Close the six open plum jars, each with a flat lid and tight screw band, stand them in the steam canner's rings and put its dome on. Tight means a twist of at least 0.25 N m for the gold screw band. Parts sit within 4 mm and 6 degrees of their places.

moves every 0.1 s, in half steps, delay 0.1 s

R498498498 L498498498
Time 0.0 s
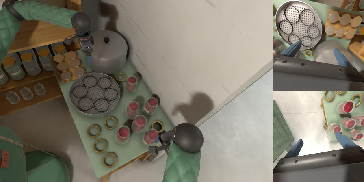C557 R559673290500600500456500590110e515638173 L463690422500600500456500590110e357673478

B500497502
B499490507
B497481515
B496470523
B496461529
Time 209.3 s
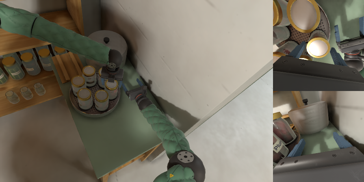C557 R530733418457517589590500544096e564643270 L501712394501600500600499493085e381616393

R512486484 L498472500500494502500
R524476474 L497450507500490500500e510482500
R539464463 L493432534502482500497
R544460456 L488428563500476500500
R546460456 L482442590500474500500
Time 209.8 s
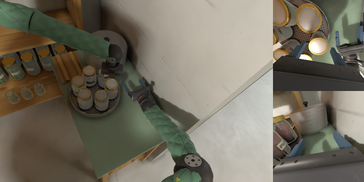C557 R536728412457517589590500544096e572637263 L500702399500600501600500503085e377609393

R540462461 L479462611500472500493e504498499
R531470469 L477474619500472500500e516500499
R523478478 L477474619500472500496
R512488486 L476472617502472500500
L478474617502472500497
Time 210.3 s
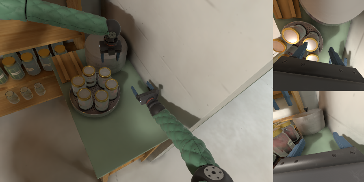C557 R545721405457517589590500544096e578631256 L495693430500600499596500529073e376607393

L478472617502472500500e550508498
L478474615502472500497
L478472613502474500500
L479476609502474502500
L482490592502480502500
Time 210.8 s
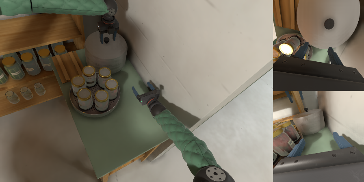C557 R545721404457517589590500544096e578631256 L490688459501600499587500550066e381608393

L487506571502488500500
L490522538502494500500e573532490
L497528509
L499516496
hold
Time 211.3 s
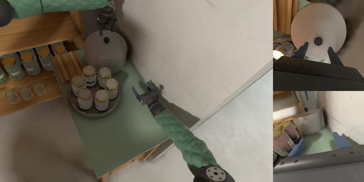C557 R545721404457517589590500544096e578631256 L487692475500600500581500559066e391612392

hold
hold
hold
L501508496
L499520496
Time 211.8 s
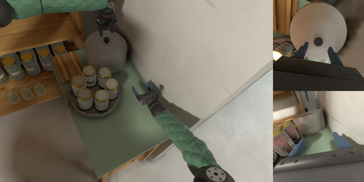C557 R545721404457517589590500544096e578631256 L487692475500600500581500559066e391612392

L499526494
L499522494
L501522494
L501526496
L501528496
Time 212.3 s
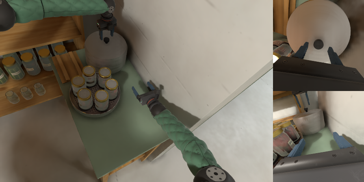C557 R545721404457517589590500544096e578631256 L487699475500600500581500559066e391616392

L499526496
L499522496
L499518496
L499508496
hold
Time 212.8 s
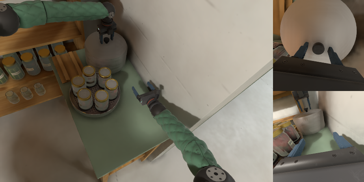C557 R545721404457517589590500544096e578631256 L487707475500600500581500559066e393620391

hold
L499494496500500500460
L499496496500500500460
L499496496500500500460
L499494496500500500460
L499494496502500500461e547510492
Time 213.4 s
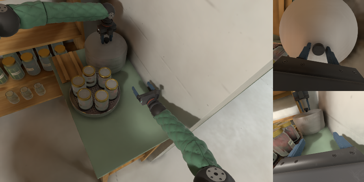C557 R545721404457517589590500544096e578631256 L487707475500600500581500559037e394621391

Le547512492
hold
L499494494500500500500
hold
hold
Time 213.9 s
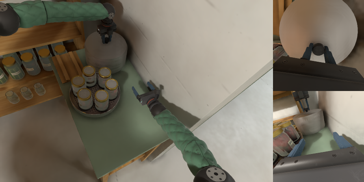C557 R545721404457517589590500544096e578631256 L487707475500600500581500559037e394619391

L499494496
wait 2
L499482496
L499468496
L499450496
L499436496
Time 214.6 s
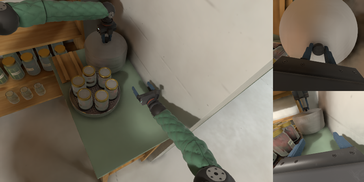C557 R545721404457517589590500544096e578631256 L487705475500600500581500559037e393618391

L499420496
L501412494e534476497
Re481510523 L499408492e532470497
L500408488e528470498
L498408478e518474499
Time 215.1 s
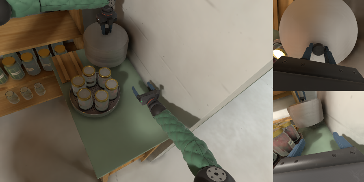C557 R545721404457517589590500544096e579630256 L487684474500600500581500559037e388606392

L499412466e508476499
L494422452e494478499
L494432438e488476500
L492444426e484480501
L495456418e482486499
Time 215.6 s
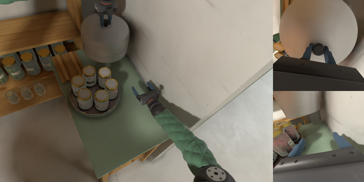C557 R545721404457517589590500544096e578630256 L486666465500600500581500559037e378598393

L494470412e480492499
L494480410
L492486410
L492488410
L492490410e490500500
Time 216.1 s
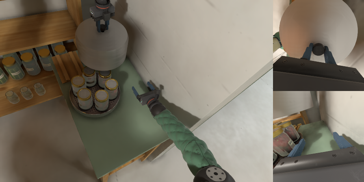C557 R545721404457517589590500544096e578631256 L483660442500600500581500559037e365593393

L494490410e492500499
L494488410e498502500
L491490408e498502500
L492490410e498504500
L492490412e500500500
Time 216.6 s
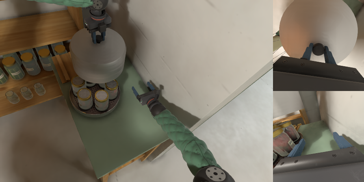C557 R545721404457517589590500544096e578631256 L481658419500600500581500559037e356591392

L493492420
L495492432
L496496440
L498498452
L498504460
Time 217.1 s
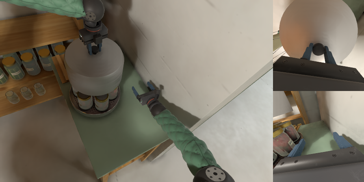C557 R545721404457517589590500544096e578631256 L479658400500600500581500559037e352590391

L497510468
L499516480e517508503
L498516490
L499506496
hold
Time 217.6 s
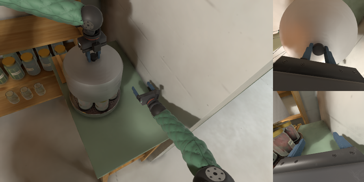C557 R545721404457517589590500544096e578631256 L478662394500600500581500559037e352591391

hold
hold
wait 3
L502500498
L501506496
L501508496
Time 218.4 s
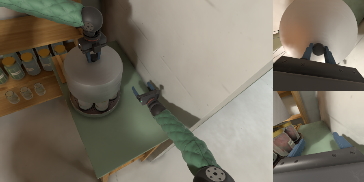C557 R545721404457517589590500544096e578631256 L478664394500600500581500559037e352592391

L501506496
L501508496
L501514496
L499524496
L499532496
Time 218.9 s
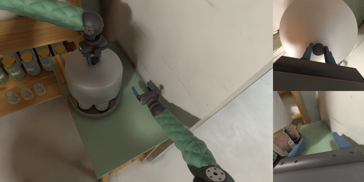C557 R545721404457517589590500544096e578631256 L479668394500600500581500559037e352594391

L499538496e521520505
L501542496e523518504
L501542496
L499542496
L499538496
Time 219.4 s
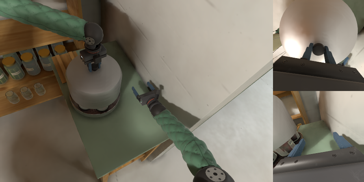C557 R545721404457517589590500544096e578631256 L479681394500600500581500559037e354598392

L499538496
L499530496
L499522496
L501516496
L501514496
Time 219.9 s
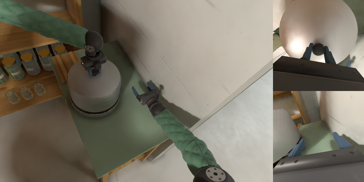C557 R545721404457517589590500544096e578631256 L478691394500600500581500559037e355604392

L500510498e521506503
L500510498
L500510498
L499512496
L500508498
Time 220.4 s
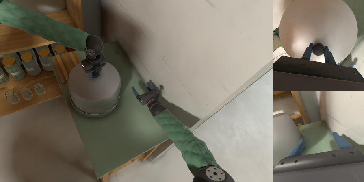C557 R545721404457517589590500544096e578631256 L478696394500600500581500559037e356605393

L499506496
hold
hold
hold
L501500496500500500533
hold
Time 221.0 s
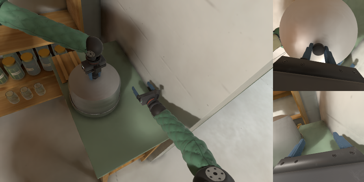C557 R545721404457517589590500544096e578631256 L478697394500600500581500559037e356606393

hold
L500496498
hold
hold
L499486496
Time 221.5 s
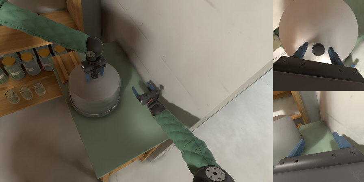C557 R545721404457517589590500544096e578631256 L478698394500600500581500559070e356606393

L499470496
L502454498
L499440496
L497434492e510478500
L494434487e504476499
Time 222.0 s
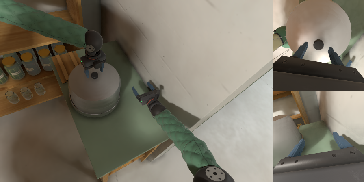C557 R545721404457517589590500544096e578631256 L478688394500600500581500559070e355603392

L486442478e498478498
L479452471
L474462464
L471470458
L474480462
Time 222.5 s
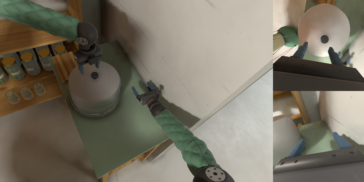C557 R545721404457517589590500544096e578631256 L473675387501600500581499559070e349597391

L479486471
L487490480
hold
hold
hold
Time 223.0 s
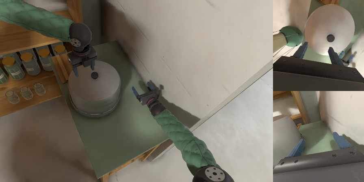C557 R545721404457517589590500544096e578631256 L469673382500600500581500559070e344596390

hold
hold
hold
hold
hold
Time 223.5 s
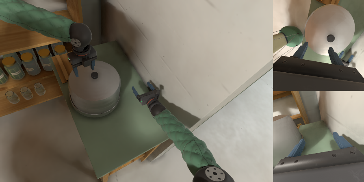C557 R545721404457517589590500544096e578631256 L469673382500600500581500559070e344596390

hold
hold
hold
hold
hold
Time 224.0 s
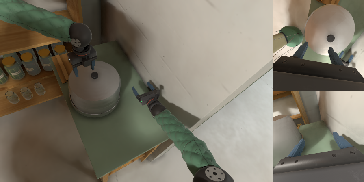C557 R545721404457517589590500544096e578631256 L469673382500600500581500559070e344596390

done
